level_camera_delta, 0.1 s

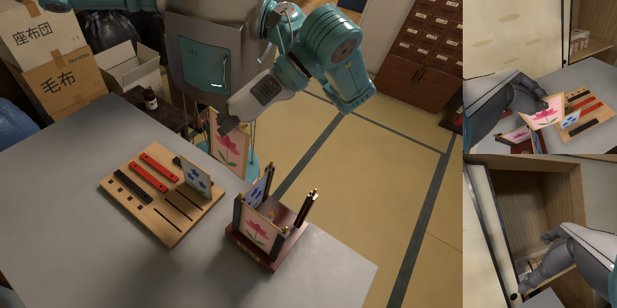R -507 210 622, -14 45 -88, -93 -36 -4, 96, tips 15 -12 123, 21 106 124, 4 106 125. L 3 347 367, -36 88 31, 63 -1 78, 0, tips 15 -40 124, 25 -53 126, 6 -55 125. Base. Camera 690, 2 77 64, 100 -3 0

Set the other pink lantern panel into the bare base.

R500500500 L549489492500501500500t502484494i497509497m499507497
